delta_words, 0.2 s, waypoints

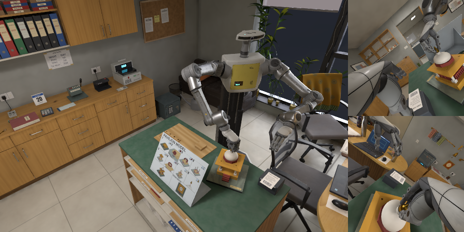R 335 963 1023, 0 100 1, 66 1 -75, 12, tips 15 32 135, 26 61 136, 7 61 136, -11 45 62. L 602 951 1012, -29 91 -30, 62 42 66, 104, tips 9 10 133, 25 -112 135, 6 -113 135, -11 -113 131. Base. Camera 1183, -3 56 83, 100 5 0

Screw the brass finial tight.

R right 1 up 1 near 1 cw 29 close 12t501506498i499496498m499498499r500500500 L right 1t500500500i500500500m500500500 B501500500
